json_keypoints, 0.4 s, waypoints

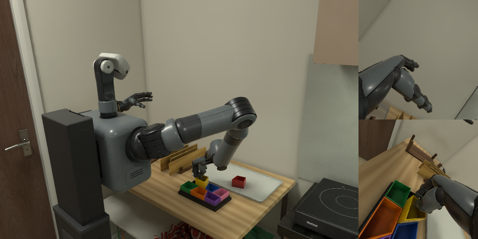R 468 -80 73, 2 6 -100, 16 99 6, 0, tips 17 41 123, 24 55 124, 6 52 124, -14 43 56. L 521 341 388, 49 -87 -8, -84 -44 -32, 96, tips 17 13 122, 29 -106 123, 6 -107 125, -18 -107 121. Base. Camera -517 -899 795, 69 66 -31, 68 -73 -3
{"right": {"points": [465.5, -86.7, 193.2, 465.9, -89.5, 72.8, 469.1, -69.8, 74.0], "thumb": [16.9, 40.7, 123.0], "index": [24.2, 54.6, 124.1], "middle": [5.6, 51.5, 124.4], "ring": [-13.6, 42.9, 55.9]}, "left": {"points": [461.8, 444.8, 397.3, 472.1, 314.9, 369.3, 569.3, 366.5, 406.0], "thumb": [16.8, 12.6, 122.0], "index": [29.1, -105.9, 123.5], "middle": [5.6, -106.9, 124.6], "ring": [-18.0, -107.0, 121.0]}, "base": [0.0, 0.0, 0.000]}

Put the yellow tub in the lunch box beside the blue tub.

{"right": {"points": [463.5, -88.7, 182.8, 463.9, -91.5, 62.4, 467.1, -71.8, 63.6], "thumb": [21.8, 73.9, 104.6], "index": [23.2, 36.7, 115.3], "middle": [5.6, 32.6, 112.5], "ring": [-13.4, 42.4, 56.3]}, "left": {"points": [461.6, 444.8, 397.4, 471.9, 314.9, 369.4, 569.1, 366.5, 406.1]}}
